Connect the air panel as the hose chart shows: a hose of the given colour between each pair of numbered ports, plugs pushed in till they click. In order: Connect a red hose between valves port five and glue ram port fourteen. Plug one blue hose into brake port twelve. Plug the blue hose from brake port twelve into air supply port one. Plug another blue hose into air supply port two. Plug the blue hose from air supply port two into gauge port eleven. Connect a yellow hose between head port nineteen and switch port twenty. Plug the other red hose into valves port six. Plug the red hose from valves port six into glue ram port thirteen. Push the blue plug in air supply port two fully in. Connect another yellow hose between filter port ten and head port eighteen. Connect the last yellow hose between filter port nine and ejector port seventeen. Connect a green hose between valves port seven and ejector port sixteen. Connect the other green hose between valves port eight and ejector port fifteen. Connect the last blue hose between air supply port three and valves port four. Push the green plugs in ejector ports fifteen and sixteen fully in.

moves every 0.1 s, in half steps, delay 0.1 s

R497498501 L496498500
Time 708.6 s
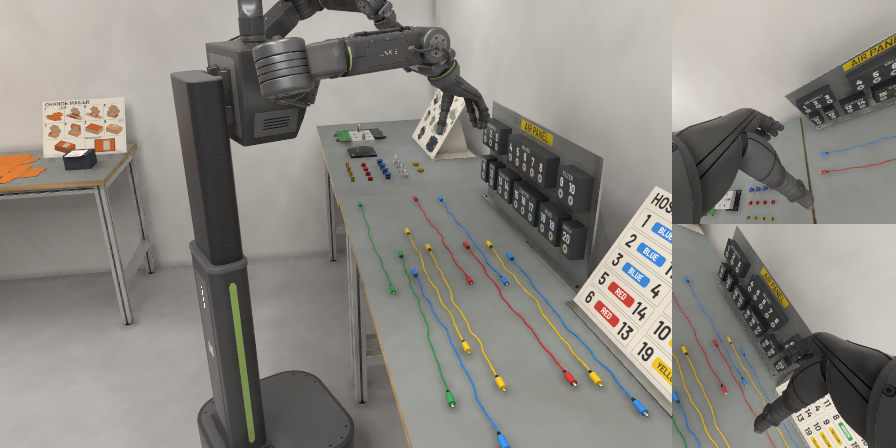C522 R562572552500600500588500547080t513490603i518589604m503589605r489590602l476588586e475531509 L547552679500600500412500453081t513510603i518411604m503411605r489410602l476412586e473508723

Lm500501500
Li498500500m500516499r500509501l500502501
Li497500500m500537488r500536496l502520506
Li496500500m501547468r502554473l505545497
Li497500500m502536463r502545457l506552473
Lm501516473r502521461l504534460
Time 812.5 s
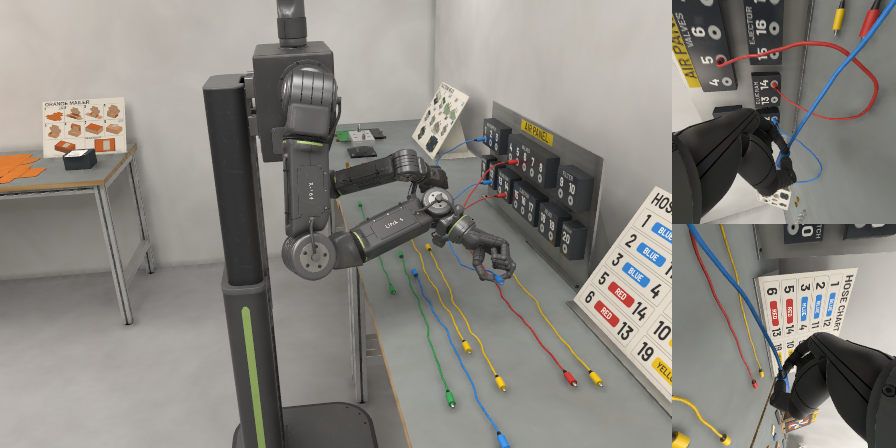C522 R577641512511568427599493508004t514526591i515547592m506538552r492536547l482535543e481622512 L564641651497568573401506490003t512474590i515453592m506462553r492464547l482465543e472626638

B500565500
B500561500
B500556500
B500550500
B500543500
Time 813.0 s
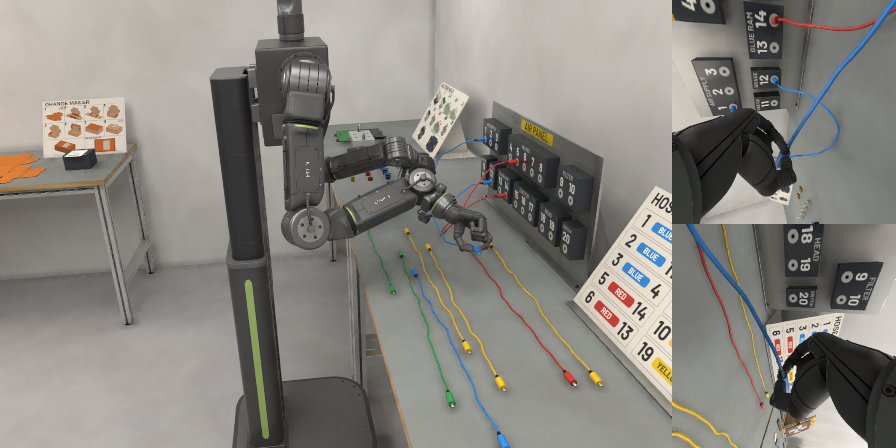C522 R573641545511568427599493508004t514526591i515547592m506538552r492536547l482535543e478622545 L561641684497568573401506490003t512474590i515453592m506462553r492464547l482465543e469626671

B500535499
B500526499
B500517500
B500508500
R498500495
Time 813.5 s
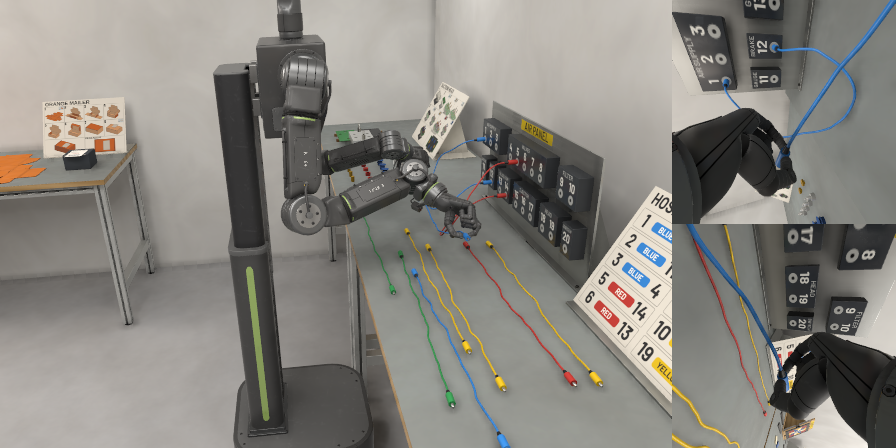C522 R572641562511568427599493508004t514526591i515547592m506538552r492536547l482535543e476622562 L560641701497568573401506491003t512474590i515453592m506462553r492464547l482465543e467625688

hold
hold
hold
hold
R498494516500494500500e496504516 L499498502500506500500
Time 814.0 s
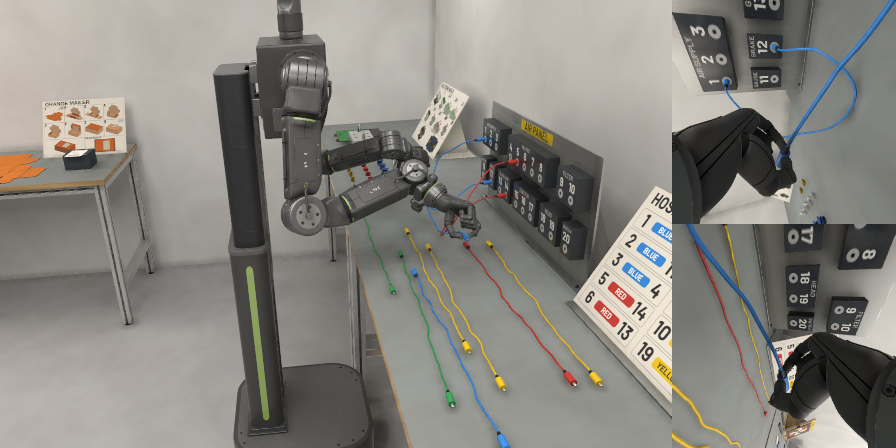C522 R572641562511568427599493508004t514526591i515547592m506538552r492536547l482535543e476622563 L560641701497568574401506491003t512474590i515453592m506462553r492464547l482465543e467626688

R500488532502486501500e489510532 L503498499500514500500
R501480561501474503500e483514552 L505496498497526501500
R502472585501464503500e488512545 L507496499497536503500
R503464605501456503500 L509496499495544502500
R504462612503452503500 L509496499495548502500t501494497
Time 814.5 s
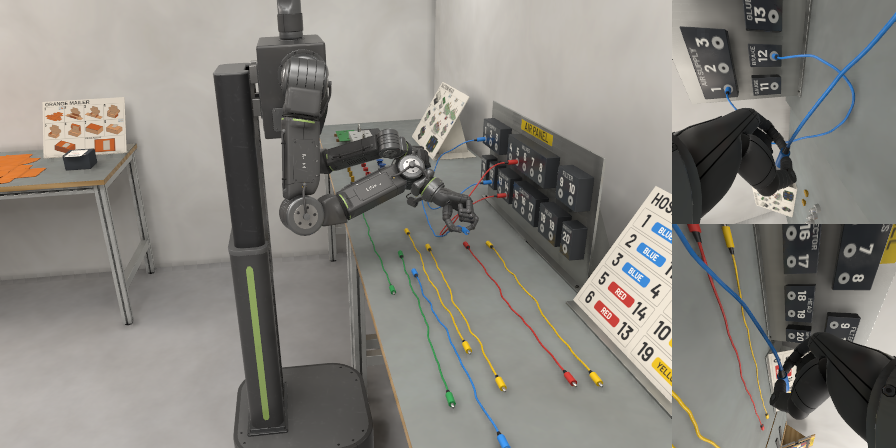C522 R572639570518569429598494519004t514526591i515547592m506538552r492536547l482535543e474623569 L561640701505568573400506502003t512474590i515453592m506462553r492464547l482465543e466626692

R503462614503450503500t499507497i501493497 L510494497495548502500t501493497i502507495
R504462612503450503500t500509496i502492496 L510494497497550503500t501492497i502508495
R503462614505450504500i502491495 L510494497497550503500t501491496i502509494
R505462614505450504500t501510495i502490494 L510494497497550503500t501490496i501510494
R504462616505448504500t502511495 L512494498495550502500
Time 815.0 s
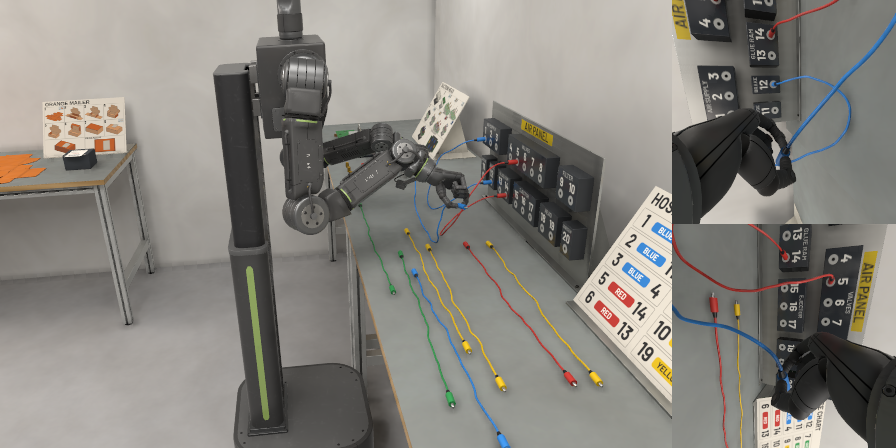C522 R574631592538570439587496549003t513527590i517547592m506538552r492536547l482535543e477624570 L564640700527570566406504534002t512473590i518453592m506462553r492464547l482465543e463624706

R504462616505448504500t502512495i501489493 L512494498495550502500
R505462614505448504500 L513494499494550504500i502511493
R505462614505450504500t503511495 L513494499494550504500t503490496
R505462614505450504500 L513494499494550504500
R505462614505448504500 L513494499495550502500
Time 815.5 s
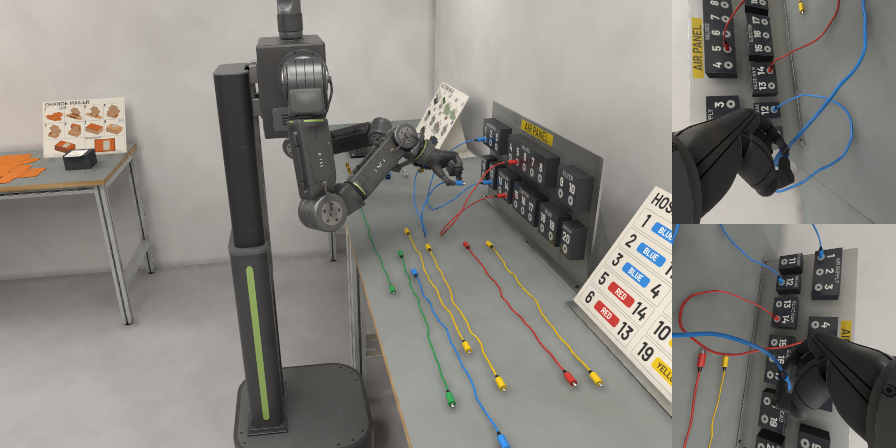C522 R576625613553572455568496574003t512527590i516548593m506538552r492536547l482535543e488624573 L567639699544573553421503561002t510473590i515453592m506462553r492464547l482465543e465618724

R505462614503448503500e583484513 L511494500497550503500
R506462613505448504500e590478513 L513494499497550503500
R506460613505448504500e602468505 L513494499494550504500
R508462611505450504500e602464509 L515494500494550504500
R513466607505450504500e601458511 L523498501494548504500
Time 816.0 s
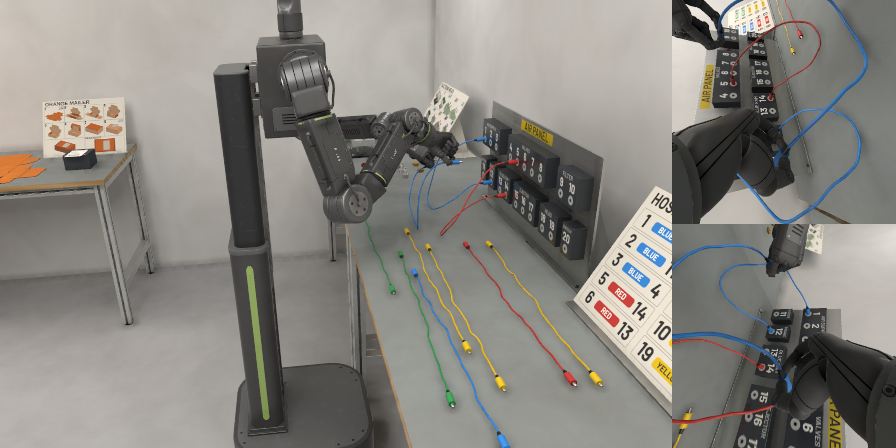C522 R577618637563574477539496592003t513527590i515548592m506538552r492536547l482535543e504621576 L570638698557575534446503584002t510472590i515454592m506462553r492464547l482465543e471607742

R518474598505452504500e598452508 L535504504496546505500
R532488580505456504500e591448498 L562516506496542505500
R546504562503462503500e579452498 L589528508497536503500
R557516545503466503500e564458502 L613536509497532501500
R561520536503470503500 L620538508497528501500
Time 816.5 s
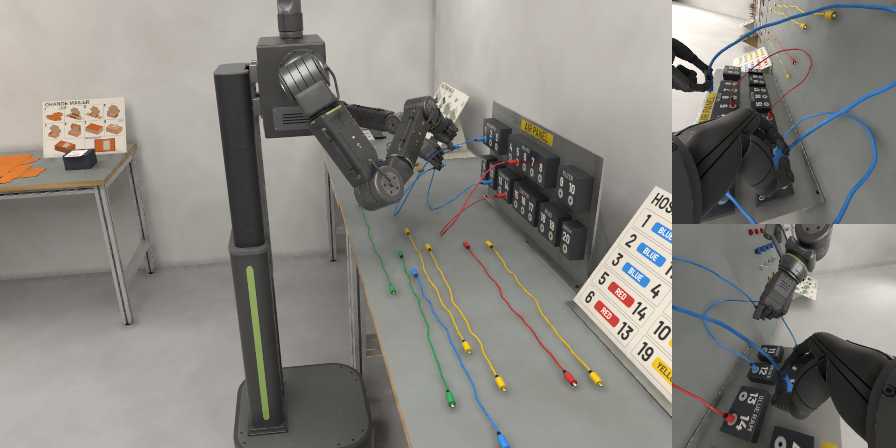C522 R582613659565576500506495600003t513527590i515547592m506538552r492536547l482535543e522612578 L580641698562578511477505597002t510473590i516454592m506462553r492464547l482465543e486594752

R556516527503478503500 L611532504497522501500
R546510521504486502500 L592526501498514499500
R531504513502492501500 L564518498498508499500
R519500508 L539512499
R510498502t502508497i502492495 L522506498t502491496
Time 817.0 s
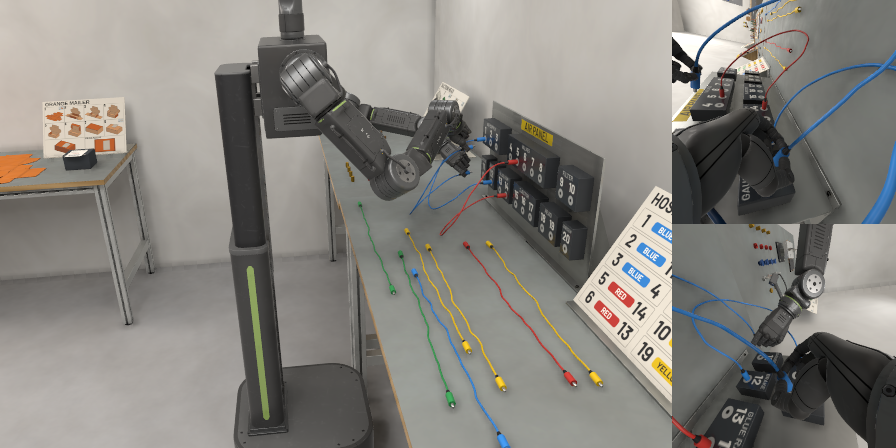C522 R592616665563577510492494599003t513527590i515547592m506538552r492536547l482535543e530607580 L599647699562578501490507599002t510473590i516454591m506462553r492464547l482465543e503597742

R506498500t502505498i501494496 L513504499t501492497i502510494
R503498499 Lt502495498i501506496
Lt503496499i501505497
Ri501494497 Lt504496499
hold
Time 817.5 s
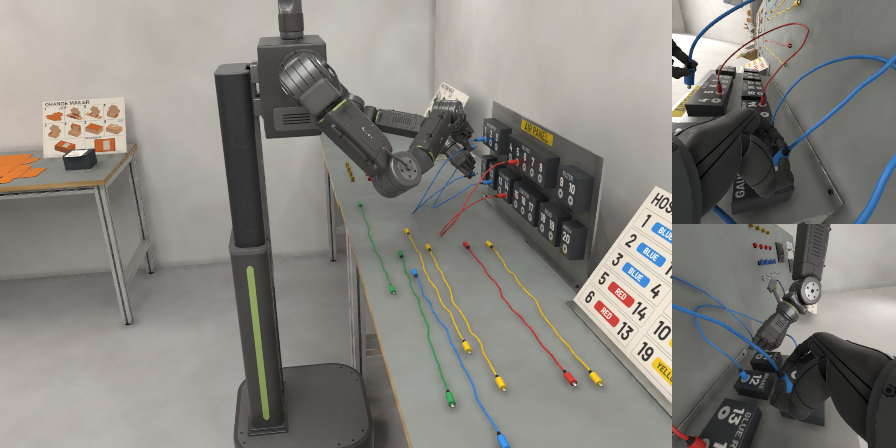C522 R595616666562577511490494599003t514527590i515547592m506538552r492536547l482535543e531606581 L604649699563578500491507599003t510473590i516454592m506462553r492464547l482465543e506598739

hold
hold
hold
R497500497 L499496497
hold
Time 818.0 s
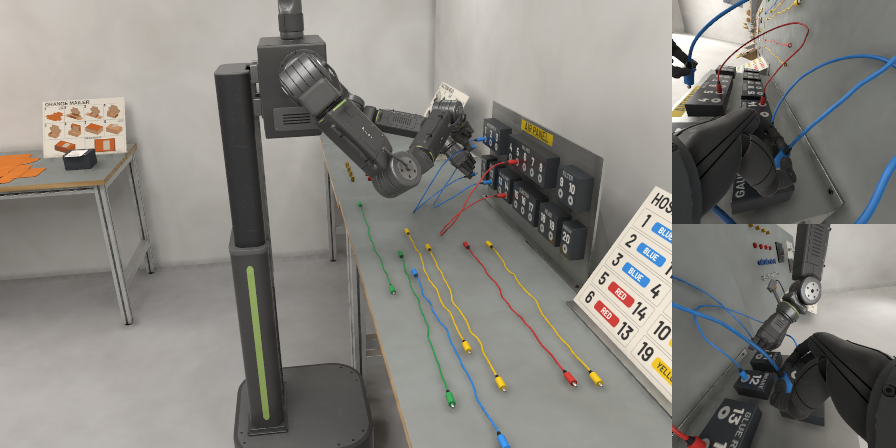C522 R595616666562577511490494599003t514527590i515547592m506538552r492536547l482535543e531606581 L604649699563578500491507599003t512474591i516453592m506462553r492464547l482465543e506598739

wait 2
R499498497
L496496498
L490488498
L479478498
R500498506 L459460505
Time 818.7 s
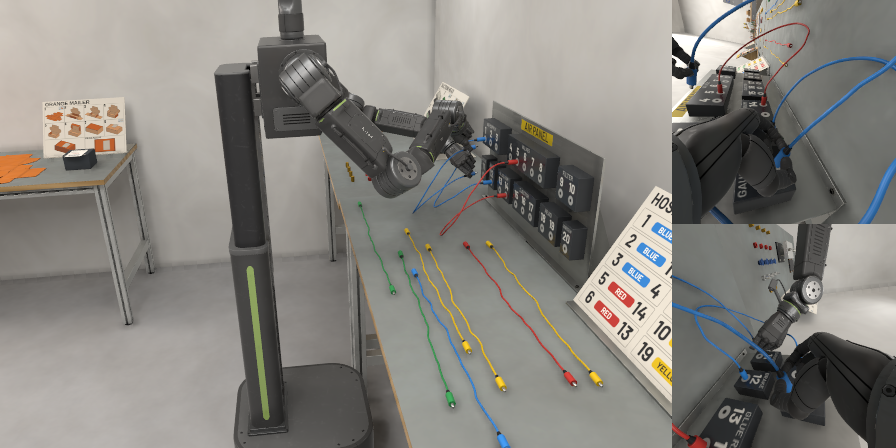C522 R595616666562577511490494599003t514527590i515547592m506538552r492536547l482535543e531606581 L604648699563578500491507599003t512474591i516453592m506462553r492464547l482465543e506597739

R503498514e514488508 L436442513
R506498528e523478514 L412430525t501494497
R510498539e527476524 L398424534500500500500t501493496i501507496
R515498547 L399434541500492500500t501492496i502508495
R517500552t500507498i501493496 L411450544500482500500t501491496i502509495
